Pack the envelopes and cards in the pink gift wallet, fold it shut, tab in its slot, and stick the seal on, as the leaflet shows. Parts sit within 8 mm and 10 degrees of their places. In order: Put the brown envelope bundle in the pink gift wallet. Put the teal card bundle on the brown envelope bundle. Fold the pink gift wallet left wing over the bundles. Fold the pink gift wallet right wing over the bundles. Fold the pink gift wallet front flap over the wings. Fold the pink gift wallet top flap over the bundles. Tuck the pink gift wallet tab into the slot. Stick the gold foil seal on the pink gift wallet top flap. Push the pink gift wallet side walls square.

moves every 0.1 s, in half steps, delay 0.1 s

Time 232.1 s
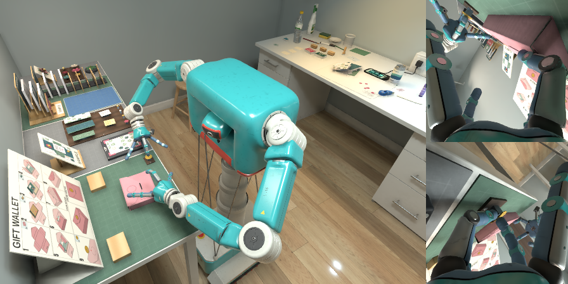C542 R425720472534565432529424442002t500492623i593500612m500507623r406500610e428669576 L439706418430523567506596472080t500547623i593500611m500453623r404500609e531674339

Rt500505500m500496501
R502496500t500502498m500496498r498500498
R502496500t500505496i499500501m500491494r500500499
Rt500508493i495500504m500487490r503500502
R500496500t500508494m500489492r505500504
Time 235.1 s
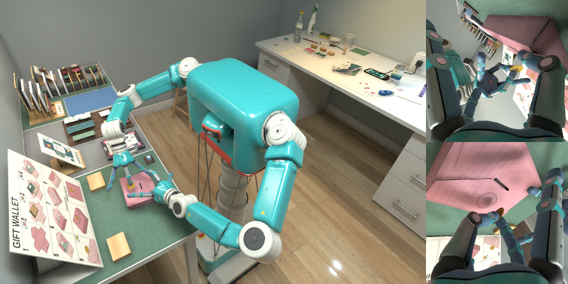C542 R419709421523585453538447424000t500495622i584500618m500505622r418500619e405672518 L439706418430524567506596472079t500546624i594500611m500453623r404500609e531674339

R507518494493500497500
R507520494502500500500
R505516495511500506500 Li503500497
R502510500523500511500
R499508504530500514500
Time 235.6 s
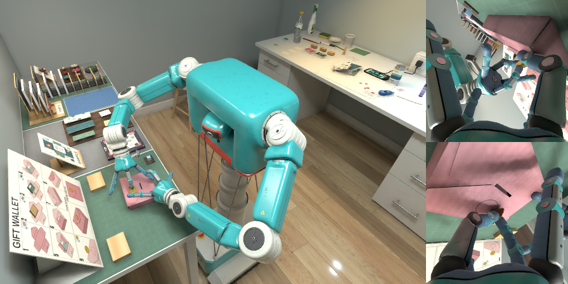C542 R420714420521589459539454420000t500495622i584500618m500505622r417500619e405673514 L439706418430524567506596472079t500546623i594500611m500453623r404500609e531674339

R497506505532500517500m500488493
R499506504534500517500 Lt500507500
R500504502534500517500
R500504502532500517500
R500506502532500517500
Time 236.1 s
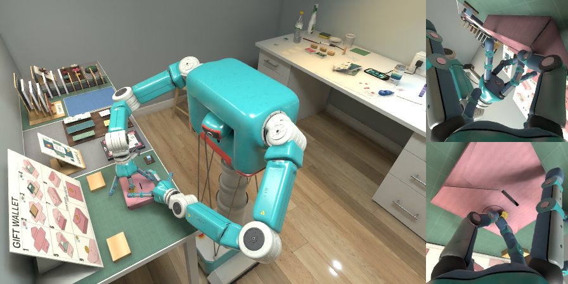C542 R420716421506599488544486411000t500495623i584500618m500505622r417500619e405665499 L439706418430523567506596472080t500546623i594500611m500453623r404500609e531674339

R498506502534502517500
R498506502534502517500
R498504502534500517500
R498502502532500514500
R498498500527500512500e523480448 L502504500500500498500
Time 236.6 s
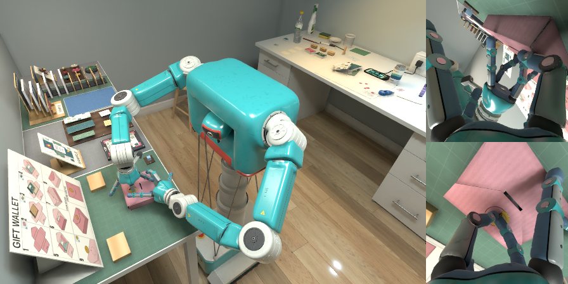C542 R420717421491598518544520412000t500494623i584500618m500504621r417500619e410660483 L439706418430523567505596472079t500546623i594500611m500453623r404500609e531674339

R500500500523500511500
R500502500518500508500t500509495m500490495e519484465
R500502500509500504500
R500500500502500502500
hold
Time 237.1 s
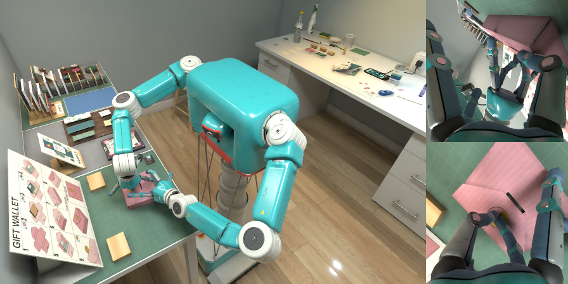C542 R420717421485594531542534416000t500494623i584500618m500503621r417500619e414657475 L439706418430523567506596472079t500546623i594500611m500453623r404500609e531673339

Rt500510494m500492496
Rt500508496m500494497 Lt500507501
R500500502t500503499m500498499r499500500
R499498504t500499500m500501500
R497498507498500498500t500498500m500502500
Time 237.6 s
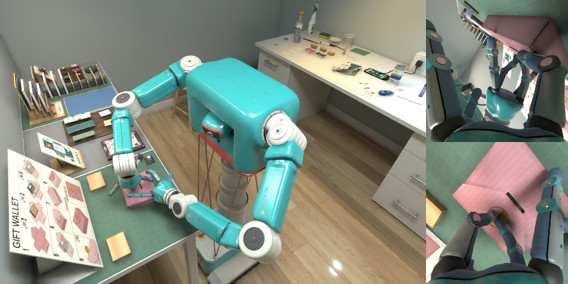C542 R419717421485594531542534416000t500493624i584500618m500503621r417500619e414657475 L439706418430524567506596472079t500546624i594500611m500453623r404500609e531673339

R498498509496500499500t500497499m500504500
R498496509495500497500t500496499m500505500r501500501 Lt500508499
R496496509495500497500t500487499i506500496m500516502r494500496
R496496509493502497500t500482499i508500494m500525503r492500494
R494496510493502497500t500481499i506500496m500529504r494500496
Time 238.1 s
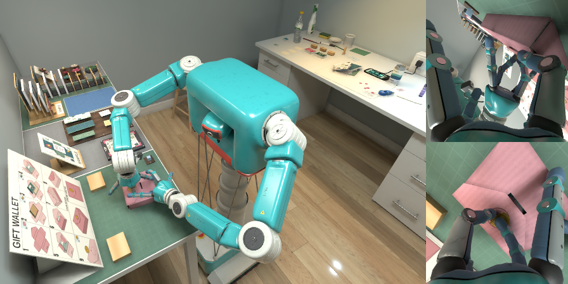C542 R419717422487596526542529414014t500483622i587500616m500511619r413500616e411657479 L439706418430523567506596473079t500546623i594500611m500453623r404500609e531674339

R494496510493500497500t500484499i508500494m500526503r496500497
R495496507493500497500t500491501m500523504r492500493
R501498504495500497500t500502502i506500495m500515504r494500494
Rt500506502i503500497m500512504r494500495
R502502500t500506501i503500497
